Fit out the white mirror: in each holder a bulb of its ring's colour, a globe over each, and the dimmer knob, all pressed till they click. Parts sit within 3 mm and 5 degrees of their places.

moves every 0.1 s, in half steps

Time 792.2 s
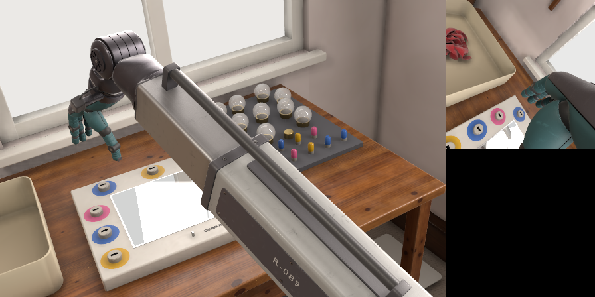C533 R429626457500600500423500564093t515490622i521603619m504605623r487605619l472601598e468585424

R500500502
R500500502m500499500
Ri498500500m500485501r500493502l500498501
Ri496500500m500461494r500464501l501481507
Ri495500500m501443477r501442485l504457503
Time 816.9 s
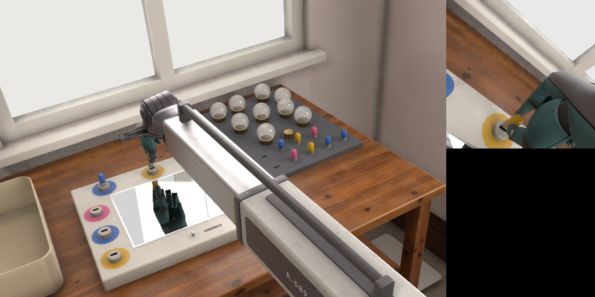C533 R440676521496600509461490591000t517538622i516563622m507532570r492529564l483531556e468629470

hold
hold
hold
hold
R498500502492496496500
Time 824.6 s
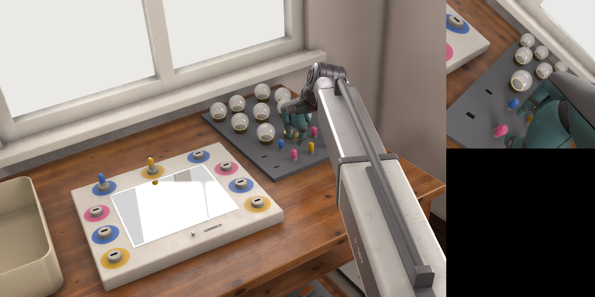C533 R532676529500600500455500589012t515526622i515569623m507536586r492531578l482532570e547627481

R498526500
R498536500
R498538502
R498534502
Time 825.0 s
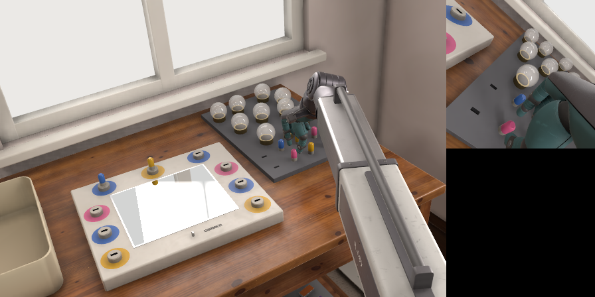C533 R532683529500600500455500589012t515526622i515569623m507536586r492531578l482532570e547633481

R498524500t500502500i500498500
R498514500t500505500i501495500
R498508500t500505500i501495500
R498504500t500505500i501495499
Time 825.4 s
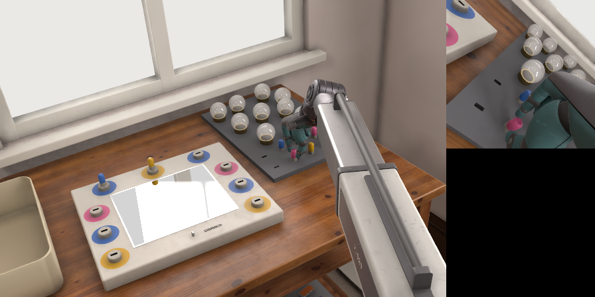C533 R532687529500600500454500589006t515530622i516565623m507536586r492531578l482532570e547636481

Rt500504500i500495499
Rt500504500i500499500
R498500500t500505500i500502501
Rt500502499i500503500
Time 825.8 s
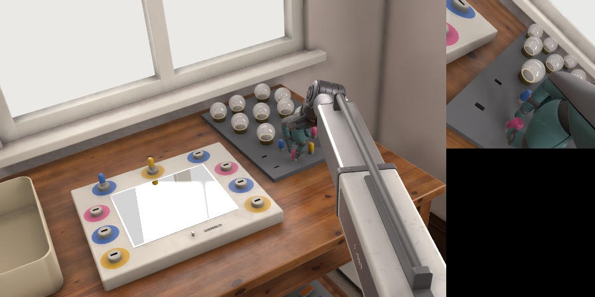C533 R532687529500600500455500589000t515534622i516564622m507536586r492531578l482532570e547637481

R498502500t500506497i500497499m500500498r500500497l501500498
Rt501510495i501491498m500498496r500499496l502499496
Rt501510496i501490498m500498496r500499496
Ri501490498m500498496r500499496l502499496
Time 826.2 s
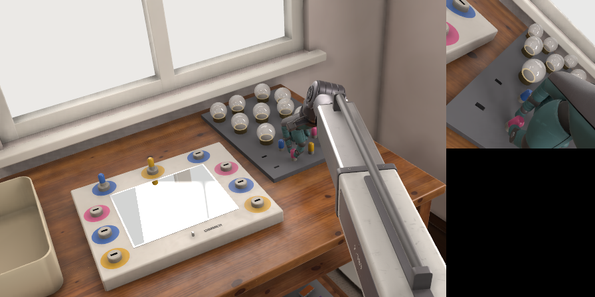C533 R532687529500600500455500589000t515538620i516564622m507534583r492530575l483531567e547637481

Ri502489498m500498496r500499496l501499496
Rt501510497i502488497m500499496r500499496l501499496
Rt501512496i502487497m500499496r500499496l501499496
Rt501513496m500499496r500499496l501500496
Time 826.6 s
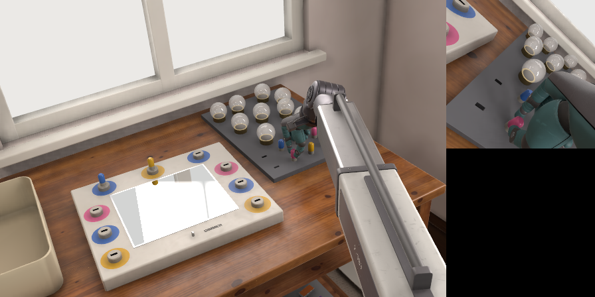C533 R532687529500600500455500589000t515537621i516562622m507533578r492529571l484530562e547637481

R498494500m500499496r500499496
R496484500m500499496r500499496
R492470498m500500496r500500496l500501498
R484456495
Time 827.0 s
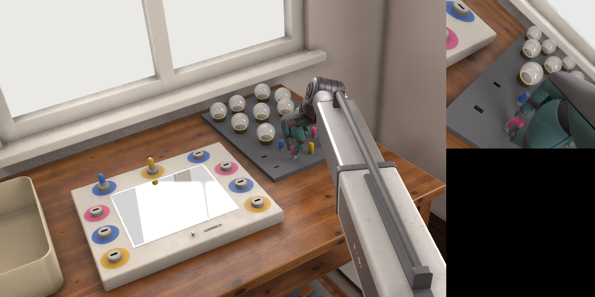C533 R531684529500600500455500589000t515537621i516563622m507532573r492528567l484531558e547634480

R465446488
R443446479t502513495m500500497r500500497
R421456472
R408470467502502500500
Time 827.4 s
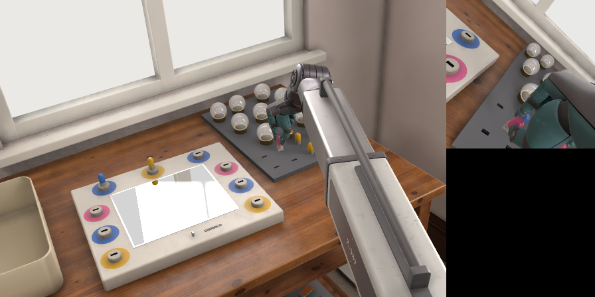C533 R523674526500600500455500589000t515537621i516563622m507532571r492528565l483531557e537625476

R402482463
R400490463
R398494465500502500500
R400496465
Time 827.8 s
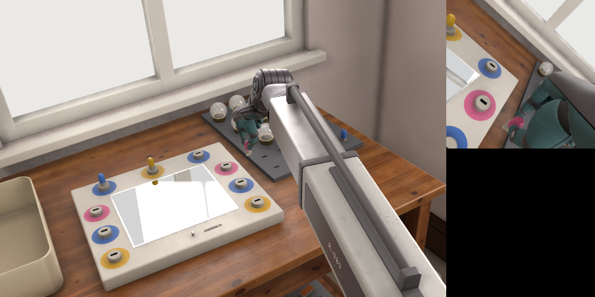C533 R499671517500600501456499590000t515537621i516563622m507532570r492528564l483531557e519623468

R400496463
R400496463502502500500
R400494463
R400494463500502502500
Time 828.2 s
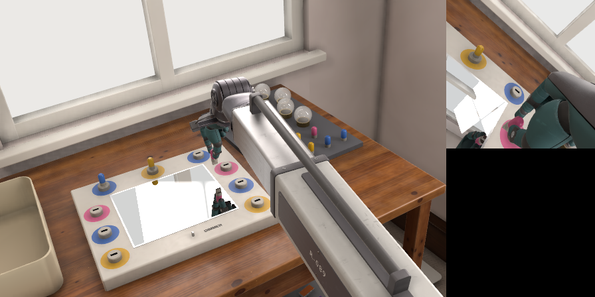C533 R481670510501600502457498590000t515537621i516563622m507532570r492528564l483531557e501622461

R400494463500502502500
R400496465
R400494465502502500500
R400494463
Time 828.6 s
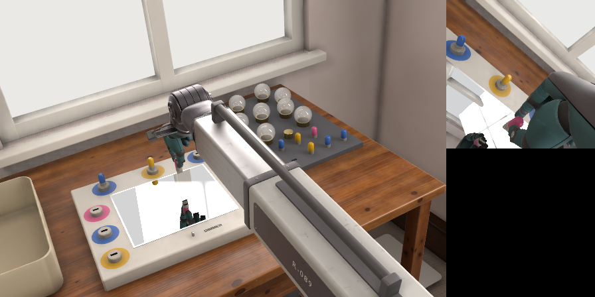C533 R456668501500600503459498591000t515537621i516563622m507532570r492528564l483531557e483621454

R400494463
R402496465500502502500
R402494465502502502500
R402496463
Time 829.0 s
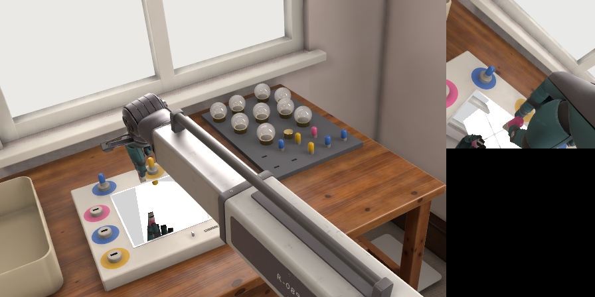C533 R435667493500600504460497592000t515537621i516563622m507532570r492528564l483531557e464620447

R400500463
R404508465500502500500
R417518470
R433528476
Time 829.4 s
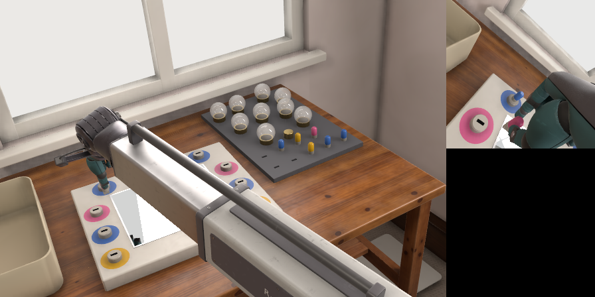C533 R415669486500600504461496592000t515537621i516563622m507532570r492528564l483531557e446622441

R459534486
R478532493
R492522498
R498514500
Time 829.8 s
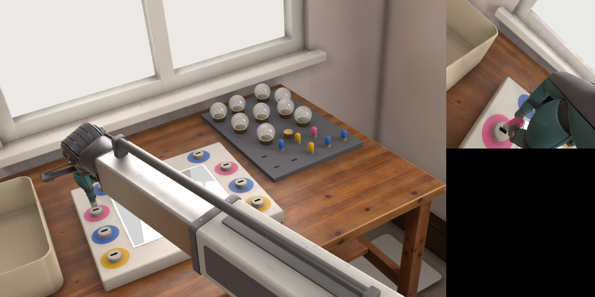C533 R409675483500600504461496592000t515537621i516563622m507532570r492528564l483531557e441627439

hold
hold
hold
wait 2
R502500502
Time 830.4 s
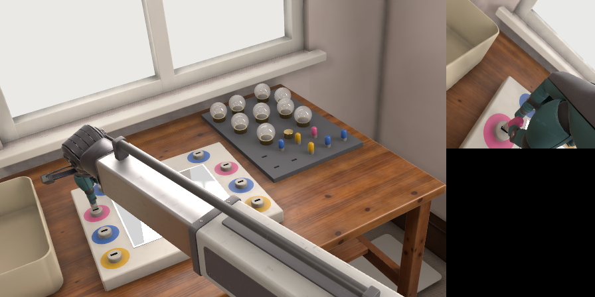C533 R409676483500600504461496592000t515537621i516563622m507532570r492528564l483531557e441628439

hold
R502500502
hold
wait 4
R500500498498498502500
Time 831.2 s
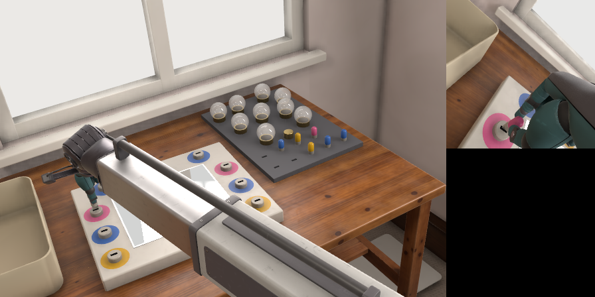C533 R409676484500600504461496592000t515537621i516563622m507532570r492528564l483531557e441628439

R500498498494496504500
R500500500496496502500t503513495
hold
R500504502
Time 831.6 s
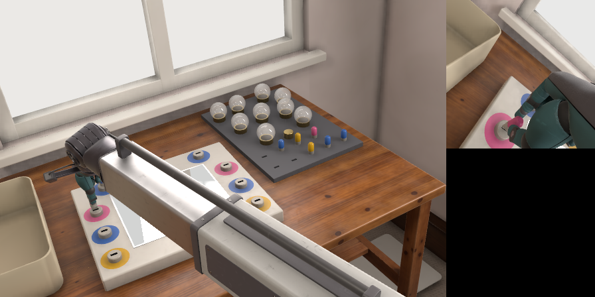C533 R409676483499600502459498591000t516537621i516563622m507532570r492528564l483531557e442627440

R500504502
R502506504
R502506504
R500506502
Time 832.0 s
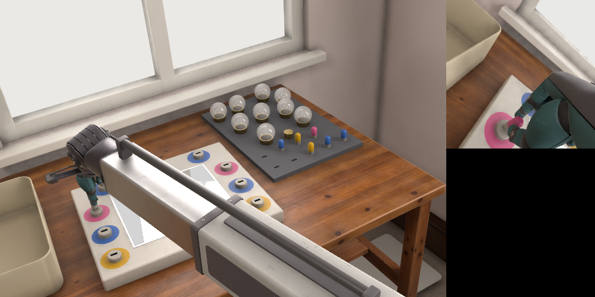C533 R409677484499600502459498591000t516537621i516563622m507532570r492528564l483531557e442628441

R500504500
R500504500
hold
hold
hold
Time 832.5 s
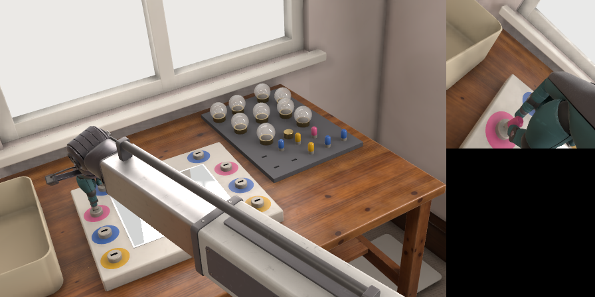C533 R409678484499600502459498591000t516537621i516563622m507532570r492528564l483531557e442629441

R500502500
R500506500t501510497i501491498
R500506500t500503499i500497499r500500499
R500504500t500499500i500501500r500500501
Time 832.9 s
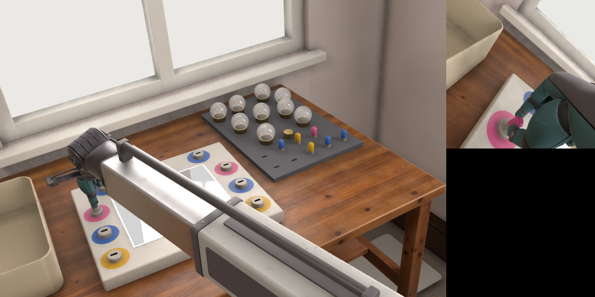C533 R409679483499600502459498591000t516537622i516563622m507532570r492528564l483531557e442630440

Rr499500500
R500498502t500499500r500500499
R500492502t500499500i500501500r500500499
R500486502t500497500i499503501
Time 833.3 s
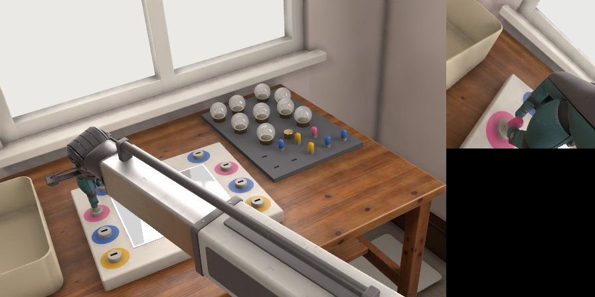C533 R409678484499600502459498591000t515535622i516565622m507532570r492528565l483531557e442629440

R500478502t500491500i499506501m500500504r500500503l500499503
R500472506m500501506r499501506l499500505
R495476520i500501500m500503512l499501510
R490488534m500503508r499503506
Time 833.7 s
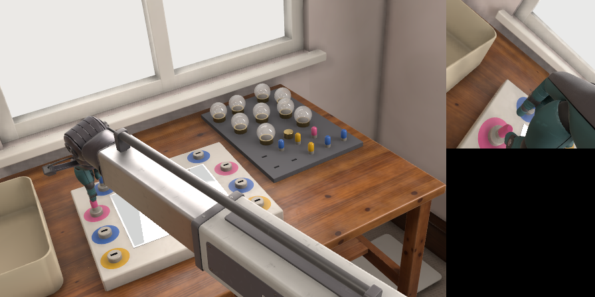C533 R409673486499600502459498591010t515527622i515570623m507534579r492529571l482531564e442625442

R490500532m500501504r500502505
R495508520m499501503r500501503
R500516506r500500502l500501502
R502520498m500501503r500500502l500501502
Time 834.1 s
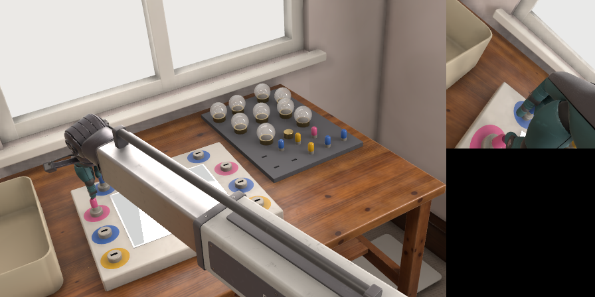C533 R408674490499600502459498591010t515527622i515569623m506535583r492531576l482532567e440626446

R504522494m500501503r500500502l500501502
R502528494t499497501m500501503
R502530496l500500502
Rt499493503
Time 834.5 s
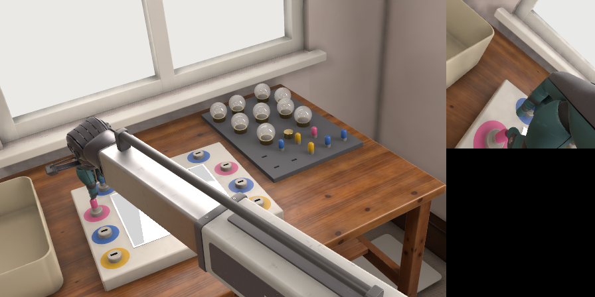C533 R409675488498600502459498591005t516533618i515569623m506536586r492531578l482533570e441627446

R500528502t499490505m500500501
Rt498488505
Rt498487506
Rt498485506
R498528502t498484506
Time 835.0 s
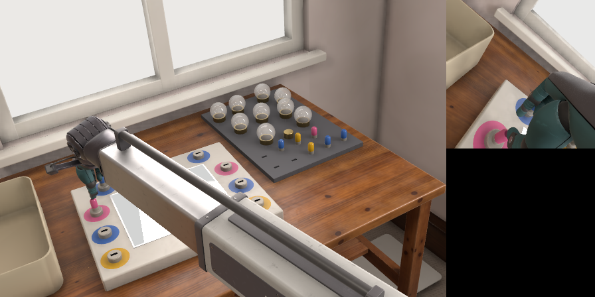C533 R408675488498600501459498591005t516532620i515569623m506536587r492531578l482532570e441627446

R498520504t498483505
R496512508t498482505
R496500508t498482504
R500488506t498483503
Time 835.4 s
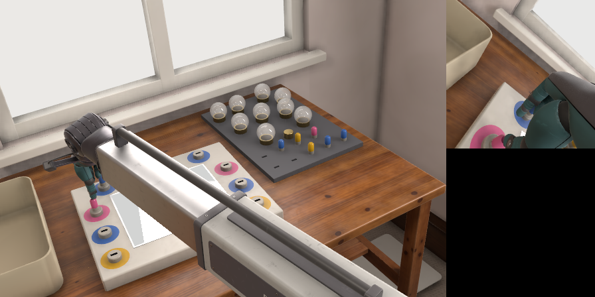C533 R407674490499600501459499591018t514520624i515569623m506536587r492531578l482532570e440626447

R518476507
R539468514t501505498
R565474523t501511497
R583486530t501511497
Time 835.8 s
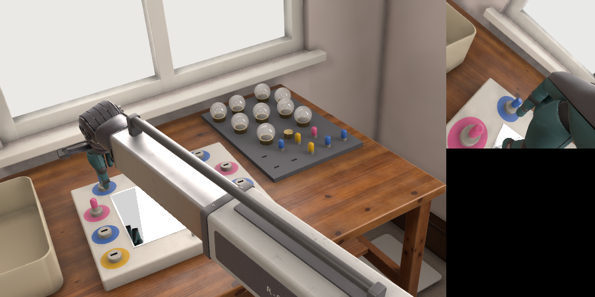C533 R418668493499600502459498591016t515522623i515569623m506536587r492531578l482532570e447621449

R594494533
R600498535
R602502537
R602502537498498498500
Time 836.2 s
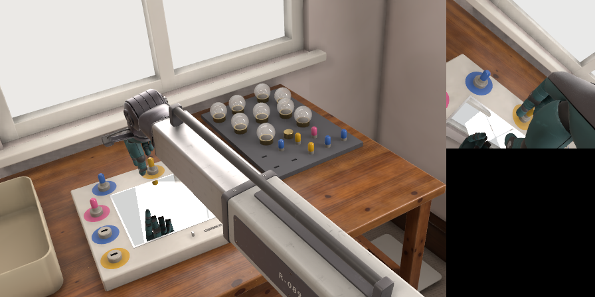C533 R436668500498600502459498591012t515526622i515569623m506536587r492531578l482532570e466621454

R600502535
R600502535
R602502537
R602502537500498500500
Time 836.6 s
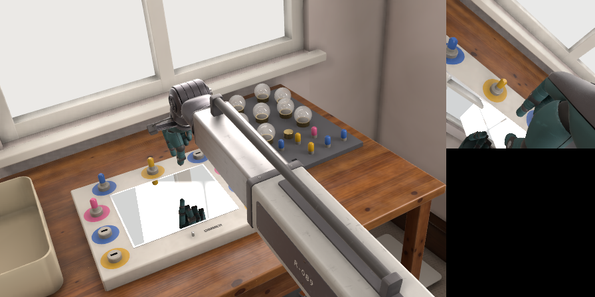C533 R458668507499600501458499591012t515526622i515569623m506536587r492531578l482532570e485621461

R600502535
R600502535
R600502537500500498500
R600502537
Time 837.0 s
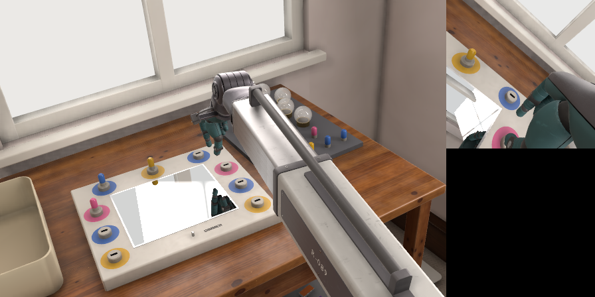C533 R483669516499600501457499590012t515526622i515569623m506536587r492531578l482532570e503621467

R600502535
R602502535500498498500
R600502535
R600502537
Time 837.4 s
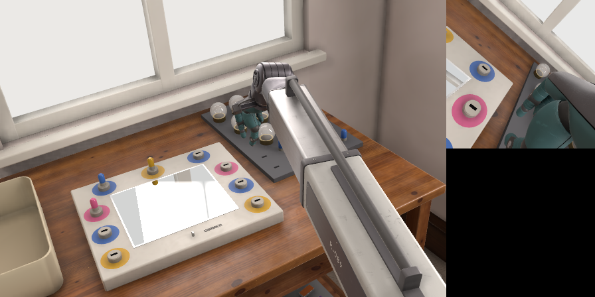C533 R505669524499600501456499590012t515526622i515569623m506536587r492531578l482532570e522621474

R600502537498500500500
R600502535
R600502535
R600502535500498498500
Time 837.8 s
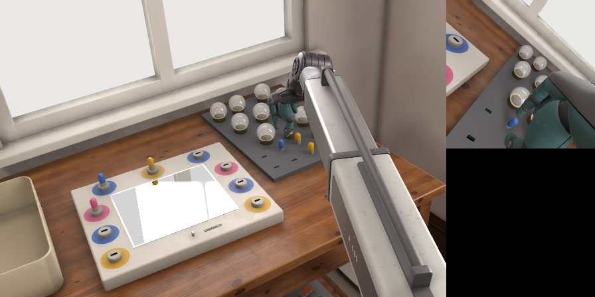C533 R527670531499600500455500589012t515526622i515569623m506536587r492531578l482532570e541622482

R598504535
R596504535
R590508533
R583512530
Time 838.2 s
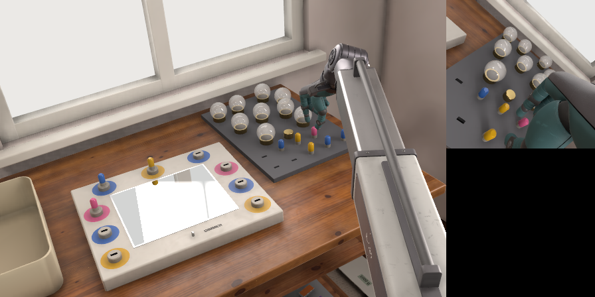C533 R547671538499600500455500589012t515526622i515569623m506536587r492531578l482532570e559622489

R565518523
R545522516
R526522509
R510518505
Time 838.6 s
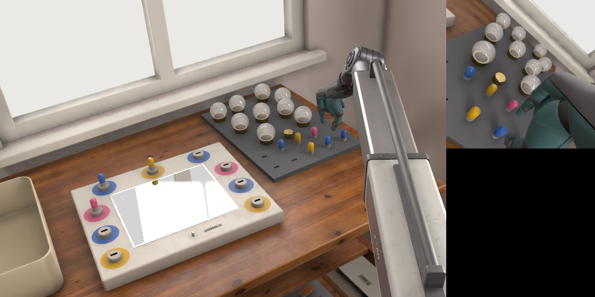C533 R556675541499600500455500589012t515526622i515569623m506536587r492531578l482532570e568626493

R500510502
R498504500
hold
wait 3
R496498500
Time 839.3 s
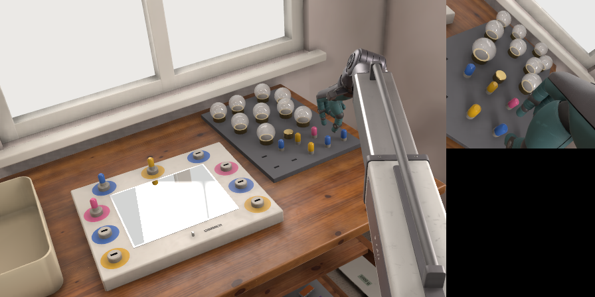C533 R557677542500600500455500589012t515526622i515569623m506536587r492531578l482532570e569627493

R494498500
hold
hold
hold
R498512500
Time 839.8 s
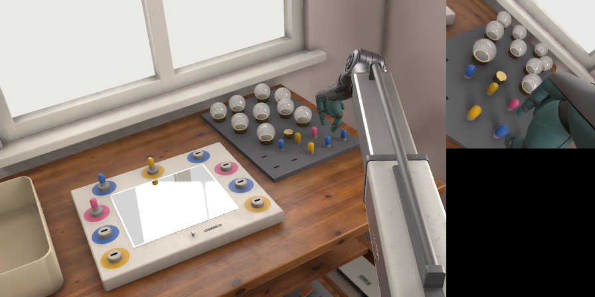C533 R556676542500600500455500589012t515526622i515569623m506536587r492531578l482532570e568627493

R498524500
R498534500
R498536500
R498534500
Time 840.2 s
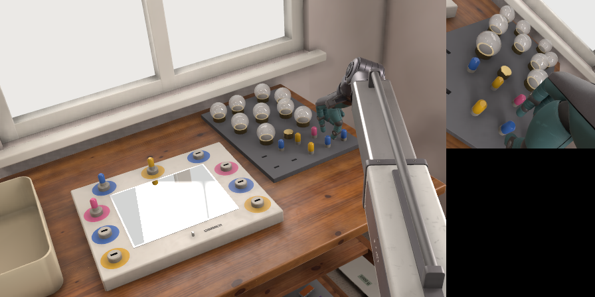C533 R556683541500600500455500589012t515526622i515569623m506536587r492531578l482532570e568633493

R498524500i500499500
R498514500t500504500i500496499
R498508500i500495499
R498504500t500504500i500497500
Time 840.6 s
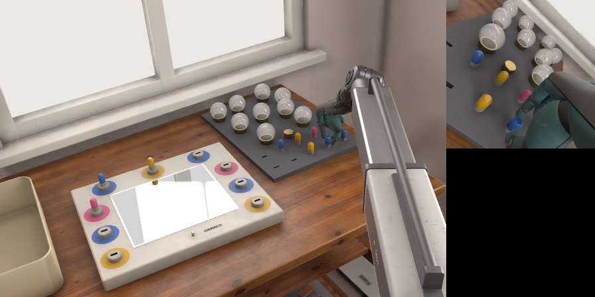C533 R556687542500600500455500589007t515528622i515565622m506536587r492531578l482532570e568636493

Rt500504500i500501500
Rt500504500i500501500
Rt500504500i500497500
R498500500t500504500i500497500
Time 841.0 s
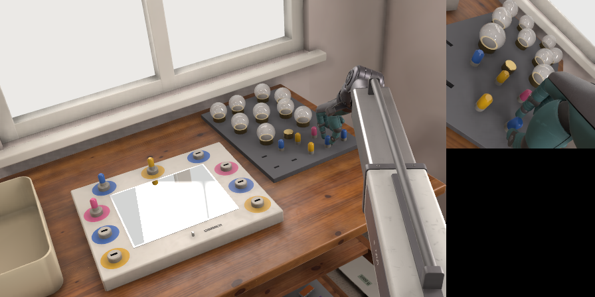C533 R556687541500600500455500589002t515533622i515565622m506536587r492531578l482532570e568636493

R498502500t500504500i500499500
Rt500504500i500498500
Rt500501500
Rt500505498i501492499m500499498r500500498l501500499
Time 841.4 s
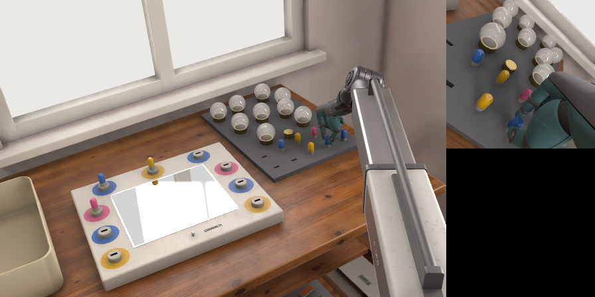C533 R556687541500600500455500589000t515536622i516564622m506536587r492531578l482532570e568637493

Rt501510496i502487497m500498496r500499496l501499496
Rt501512495i502487497m500498496r500499496l502499496
Rt501514495i502486496m500498496r500499496l502499496
Rm500498496r500499496l502500496
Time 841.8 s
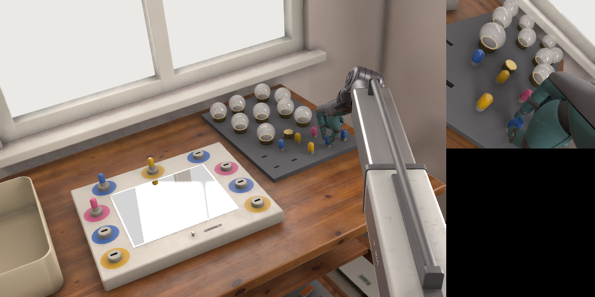C533 R556687542500600500455500589000t515536622i516561622m506534582r492530574l483531566e568637493

R498492500m500499496r500499496l501499496
R496482500t502513495m500499496r500499496l501499496
R492468500m500499496r500499496l500499496
R484454499m500499496r500499496
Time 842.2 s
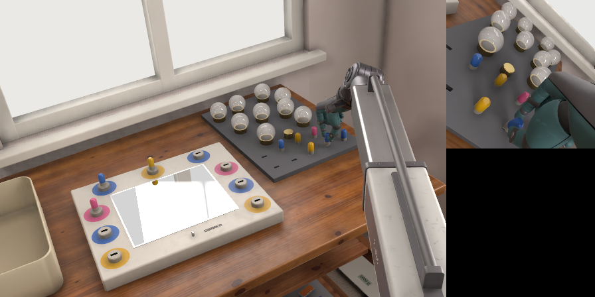C533 R556684541500600500455500589000t515536622i516561622m506532577r492529570l484530560e568634493

R464440498m501499496r500499496l500500498
R442436495t502514495m501499496r500500496l500501498
R418448494498502498500
R400464493m500500497r500500497
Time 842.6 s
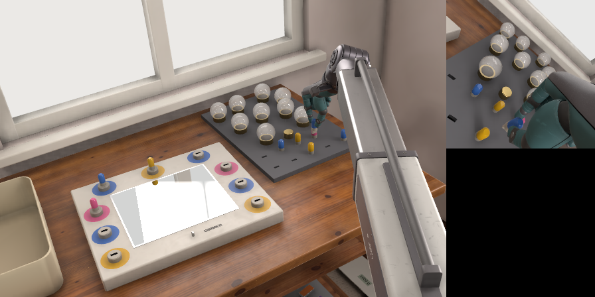C533 R545672541500600499455501589000t515536622i516561622m507531573r492528566l483531557e558623493

R390478492498502500500
R388488492498504500500
R388494492m500501498r500501498
R388494492500504500500
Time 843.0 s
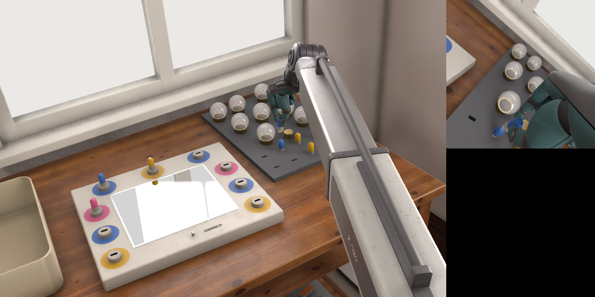C533 R521668539501600498457502590000t515536622i516561622m507532571r492528565l483531557e537620491

R386494492498504500500
R386492492
R388492492498502500500
R388494492
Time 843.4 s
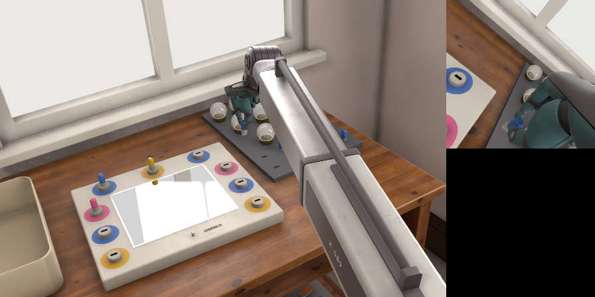C533 R498667537501600497459503591000t515536622i516561622m507532570r492529564l483531556e516618490

R388498492498502500500
R392504492
R406516493500502500500
R424528494
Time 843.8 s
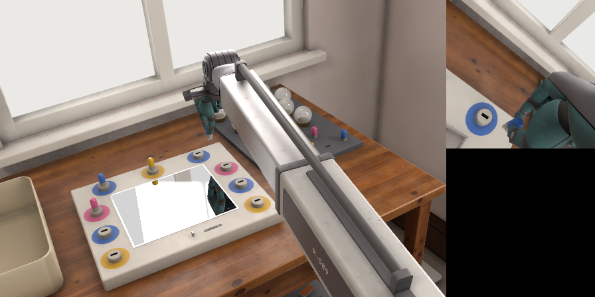C533 R475668536502600496461505592000t515536622i516561622m507532570r492529564l483531556e496619490

R450534497
R476534499
R490524499
R496514500
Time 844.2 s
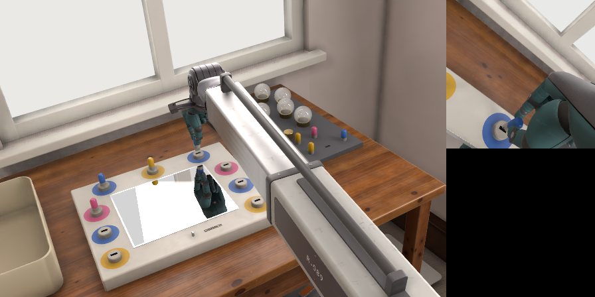C533 R468675535502600496461504592000t515536622i516561622m507532570r492529564l483531556e490625489

hold
hold
hold
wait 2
R502500500
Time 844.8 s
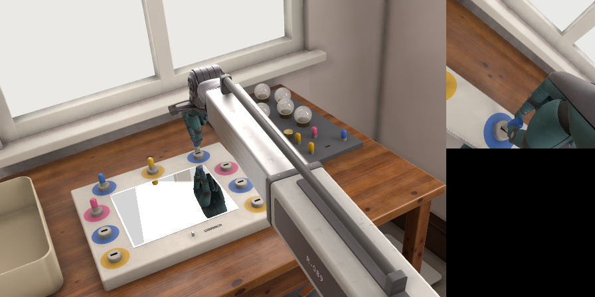C533 R468675535502600496461504592000t515536622i516561622m507532570r492529564l483531556e490625489

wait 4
R500500500
hold
hold
R498500498502500498500
R498502496502498498500
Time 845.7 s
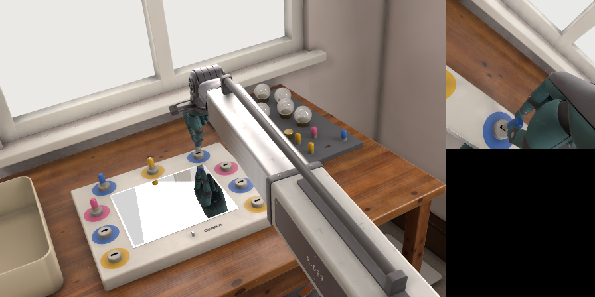C533 R469675535502600497461504592000t515536622i516561622m507532570r492529564l483531556e490625489

R498504498502498500500
R500506502
R500506502
R500504502
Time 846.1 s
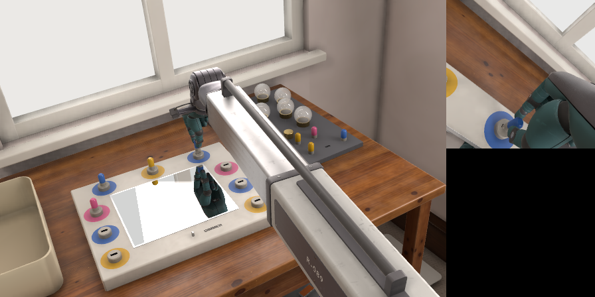C533 R469677535502600498460503592000t515536622i516561622m507532570r492529564l483531556e490627488

R498504502
R498506500
hold
hold
